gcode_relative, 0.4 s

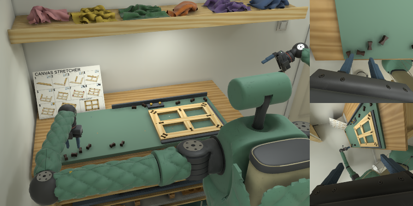R 630 -418 361, 3 86 -50, -10 -50 -86, 110. L 558 710 95, 0 0 -100, -24 -97 0, 44. Base. Camera -743 615 1168, 81 -22 -55, -25 -97 0

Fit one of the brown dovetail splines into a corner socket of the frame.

T1 G91 G1 X0.4 Y0.1 Z-0.2
T2 G91 G1 X-1.0 Y3.1 Z-1.3 A-0.3 B-0.1 C0.0 S44.2
